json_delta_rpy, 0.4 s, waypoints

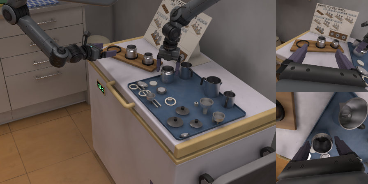R 248 -298 64, 0 0 -100, -2 -100 0, 82. L 264 21 120, 84 -49 -23, -51 -86 0, 94. Base. Camera -1231 -519 951, 80 20 -57, 26 -97 3

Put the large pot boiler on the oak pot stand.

{"right": {"position": {"x": 1.2, "y": 0.3, "z": -10.2}, "rotation": {"roll": 0.0, "pitch": -0.2, "yaw": 0.0}}, "left": {"position": {"x": 0.1, "y": 0.0, "z": 0.0}, "rotation": {"roll": 0.0, "pitch": 0.1, "yaw": 0.0}}}
